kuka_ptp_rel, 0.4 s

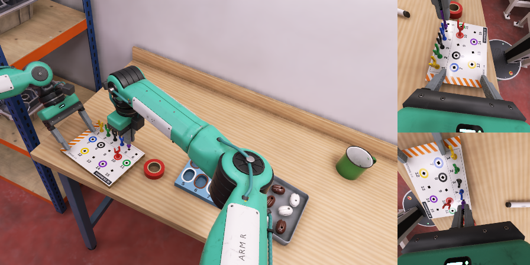R joints 81 -7 -90 61 -98 86 -10, 611 158 888, -1 1 -100, 98 -19 -1, 5. L joints 48 57 -56 88 107 -79 -81, 569 307 850, -13 -62 -78, -98 20 0, 84. Torso joints 626. Camera 137 -165 1569, 65 17 -74, 39 -91 14

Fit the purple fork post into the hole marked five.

R: PTP_REL {A1 -0.20, A2 -0.15, A3 -0.18, A4 -0.38, A5 -0.10, A6 -0.10, A7 -0.02}
R: GRIP(0.0)
L: GRIP(84.8)
